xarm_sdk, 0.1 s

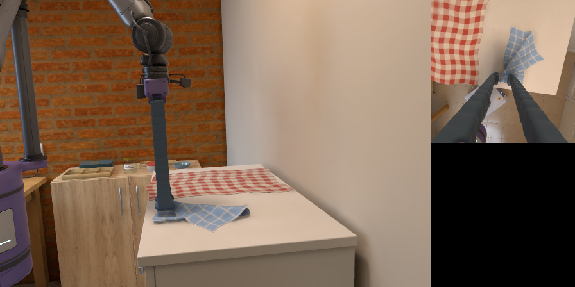R 559 264 988, 1 0 -100, 72 -70 1, 36. Camera 1233 -376 1254, -61 78 -14, 79 61 -4
arm.set_servo_cartesian([559.4, 264.5, 988.3, 179.7, -0.5, 45.7])
arm.set_gripper_position(161)

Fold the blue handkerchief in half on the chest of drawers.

arm.set_servo_cartesian([560.1, 264.5, 1001.9, 179.6, -0.6, 45.7])
arm.set_gripper_position(162)
